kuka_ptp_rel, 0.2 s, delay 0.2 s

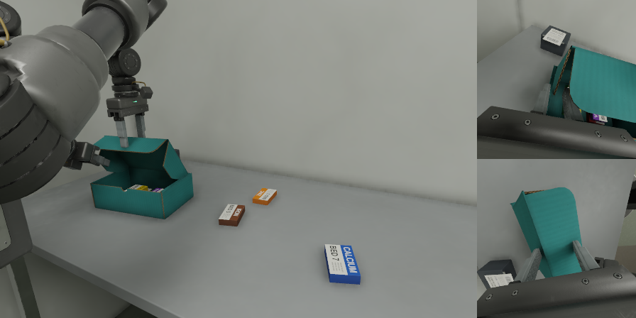R joints 120 -6 -118 70 -71 38 78, 570 -8 206, 0 0 -100, -100 3 0, 62. L joints 118 -5 -135 128 -74 -48 48, 561 113 134, 83 -1 -55, 1 -100 3, 25. Torso joints 636. Base. Camera -129 -592 403, 89 34 -29, 35 -94 -4

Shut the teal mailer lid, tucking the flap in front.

R: PTP_REL {A1 -0.51, A2 0.66, A3 1.22, A4 2.71, A5 0.84, A6 -3.56, A7 2.29}
L: PTP_REL {A1 0.07, A2 11.97, A3 3.98, A4 2.50, A5 4.50, A6 1.42, A7 -15.30}
